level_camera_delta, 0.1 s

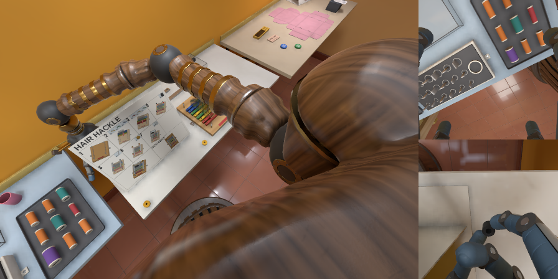R -513 702 330, 0 100 0, -6 0 100, 103, tips 0 -148 155, 18 0 179, 0 -26 114, -17 0 180. L -722 431 -99, 0 100 0, 44 0 90, 195, tips 0 110 179, 110 0 179, 0 -110 179, -110 0 179. Base. Camera 766, 0 88 48, 100 0 0

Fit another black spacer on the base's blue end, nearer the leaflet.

R500495500500500500499t500498498i492500496m500500500r508500496 L500500500 B500500500
